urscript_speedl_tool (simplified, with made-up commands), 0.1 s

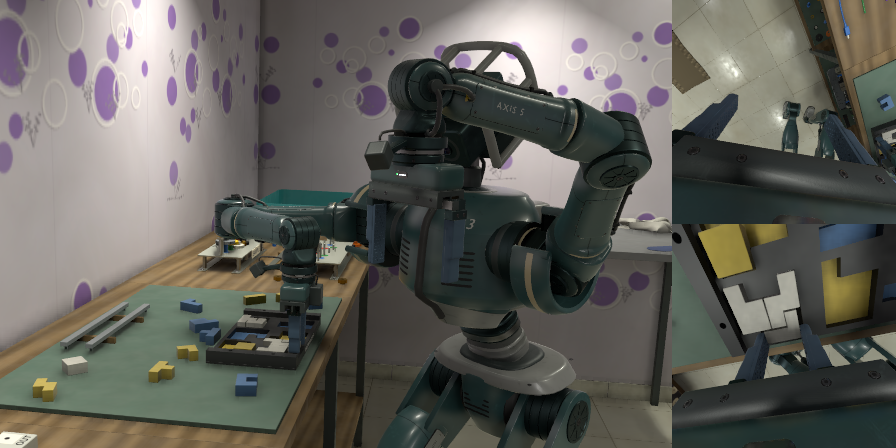R -59 458 1354, 0 100 0, 14 0 99, 40. L 97 192 878, 0 100 0, -66 0 75, 110. Base. Camera 499, 1 17 99, 100 -3 0

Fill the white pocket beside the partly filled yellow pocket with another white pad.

right: speedl(in_tool([0.000, 0.000, 0.000, 0.00, 0.00, 0.00]), a=5)
right: rq_move(122)
left: speedl(in_tool([0.000, 0.000, 0.000, 0.00, 0.00, 0.00]), a=5)
left: rq_move(0)
set_base([0.000, 0.000, 0.00])
